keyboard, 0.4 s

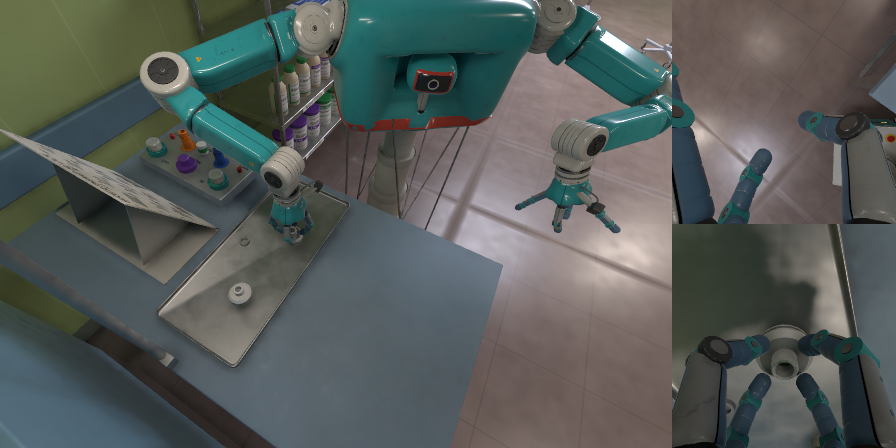R -89 671 470, 1 100 0, -9 0 -100, 36, tips 0 -25 123, 24 0 123, 0 24 123, -25 0 123. L 553 584 451, 31 92 -23, -66 4 -75, 36, tips 0 25 124, 96 0 108, 0 -24 123, -96 0 108. Base. Camera 1578, 3 81 59, 100 -3 0

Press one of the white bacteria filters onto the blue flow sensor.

R> x10 thumb 0 6 0 index -4 0 1 middle 0 -4 1 ring 6 0 0
